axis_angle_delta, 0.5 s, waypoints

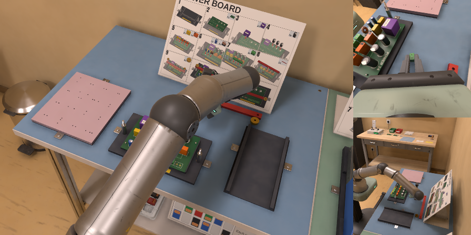R 621 0 13, -34 69 -64, 90 43 -2, 12. Base. Camera -12 -209 760, 61 22 -76, 40 -91 6

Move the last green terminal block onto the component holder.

position: -3.4 8.8 2.8; rotation: -0.98 -0.14 -0.14 31.2; gripper: 0.0
base: 0.0 0.0 0.0
